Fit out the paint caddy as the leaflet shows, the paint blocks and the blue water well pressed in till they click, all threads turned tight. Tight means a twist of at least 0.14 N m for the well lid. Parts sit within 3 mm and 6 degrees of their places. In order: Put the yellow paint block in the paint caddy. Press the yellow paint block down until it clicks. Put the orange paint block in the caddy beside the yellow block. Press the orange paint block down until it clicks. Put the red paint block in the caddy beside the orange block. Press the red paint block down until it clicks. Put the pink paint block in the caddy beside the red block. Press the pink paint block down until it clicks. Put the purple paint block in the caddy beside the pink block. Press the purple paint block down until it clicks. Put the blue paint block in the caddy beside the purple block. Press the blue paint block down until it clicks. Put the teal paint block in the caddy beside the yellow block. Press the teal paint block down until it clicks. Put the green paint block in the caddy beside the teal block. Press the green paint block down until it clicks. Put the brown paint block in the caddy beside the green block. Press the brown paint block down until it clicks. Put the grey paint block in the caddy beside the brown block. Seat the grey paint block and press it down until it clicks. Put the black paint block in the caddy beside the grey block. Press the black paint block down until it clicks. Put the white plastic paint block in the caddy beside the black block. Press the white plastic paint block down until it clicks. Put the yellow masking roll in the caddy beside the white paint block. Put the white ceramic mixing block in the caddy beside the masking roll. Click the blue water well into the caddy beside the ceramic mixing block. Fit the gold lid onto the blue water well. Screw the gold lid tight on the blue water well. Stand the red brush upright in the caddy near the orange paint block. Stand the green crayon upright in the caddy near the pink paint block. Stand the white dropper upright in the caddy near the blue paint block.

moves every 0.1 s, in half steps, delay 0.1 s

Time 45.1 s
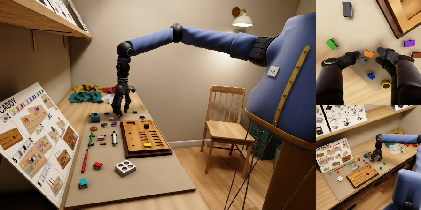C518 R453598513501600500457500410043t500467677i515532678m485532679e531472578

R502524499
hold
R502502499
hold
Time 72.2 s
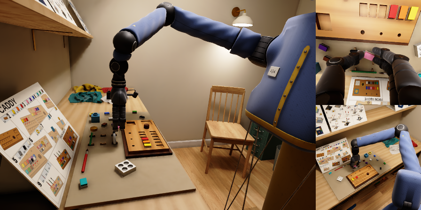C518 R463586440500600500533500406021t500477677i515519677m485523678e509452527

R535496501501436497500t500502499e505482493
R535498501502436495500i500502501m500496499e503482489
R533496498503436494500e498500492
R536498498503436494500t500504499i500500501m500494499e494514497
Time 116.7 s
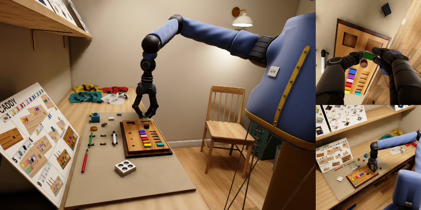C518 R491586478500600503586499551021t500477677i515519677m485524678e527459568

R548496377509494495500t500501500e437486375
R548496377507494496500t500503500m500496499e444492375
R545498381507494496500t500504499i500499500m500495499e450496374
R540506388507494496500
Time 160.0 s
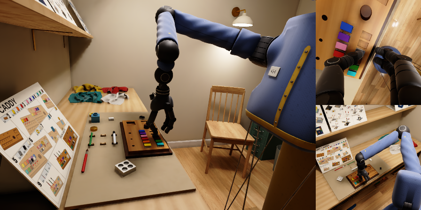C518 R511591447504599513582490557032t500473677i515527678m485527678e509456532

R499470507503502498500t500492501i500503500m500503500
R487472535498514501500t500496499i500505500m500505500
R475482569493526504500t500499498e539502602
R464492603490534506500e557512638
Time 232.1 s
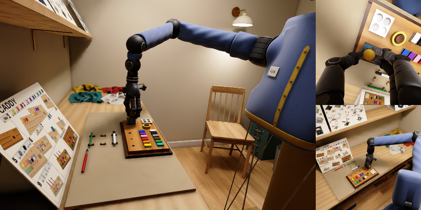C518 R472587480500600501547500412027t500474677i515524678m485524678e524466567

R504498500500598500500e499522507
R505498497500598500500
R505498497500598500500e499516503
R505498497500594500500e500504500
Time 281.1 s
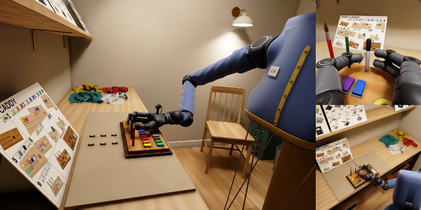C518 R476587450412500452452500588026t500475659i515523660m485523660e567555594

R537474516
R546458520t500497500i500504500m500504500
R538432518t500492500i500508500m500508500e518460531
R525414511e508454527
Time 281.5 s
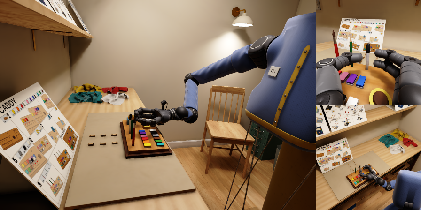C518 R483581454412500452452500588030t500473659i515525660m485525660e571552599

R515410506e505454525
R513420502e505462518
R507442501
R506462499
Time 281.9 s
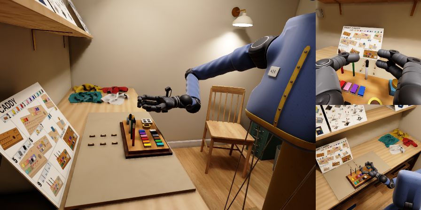C518 R486563456412500452452500588042t500467659i515531660m485531660e572544603

R504482500
hold
hold
hold
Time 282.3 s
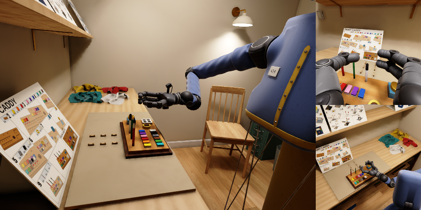C518 R486561456412500452452500588042t500467659i515531660m485531660e573542604

hold
hold
hold
hold
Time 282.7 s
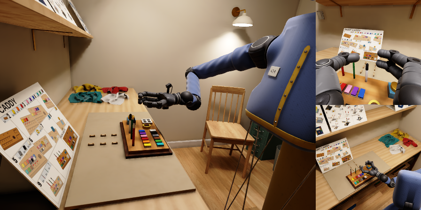C518 R486561456412500452452500588042t500467659i515531660m485531660e573542604

hold
hold
hold
hold
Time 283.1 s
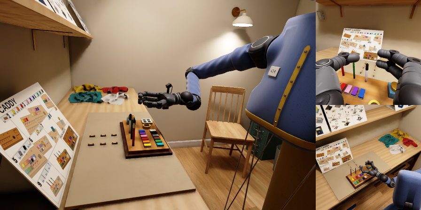C518 R486561456412500452452500588042t500467659i515531660m485531660e573542604

done
